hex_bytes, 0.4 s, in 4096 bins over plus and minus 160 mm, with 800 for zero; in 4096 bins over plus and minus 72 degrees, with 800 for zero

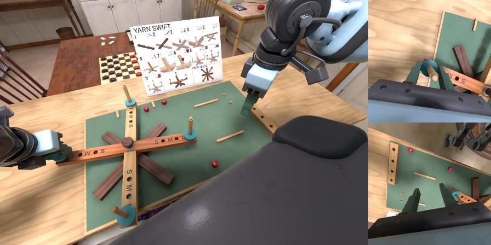R 176 286 290, 0 100 0, -60 0 -80, 49. L -362 395 203, -13 93 35, 93 0 37, 41. Base. Head -30 51. Camera 1311, 0 78 62, 100 0 0

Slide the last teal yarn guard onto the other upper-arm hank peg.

8008008008008008008D77DF80085A800800800AF5800800800800800
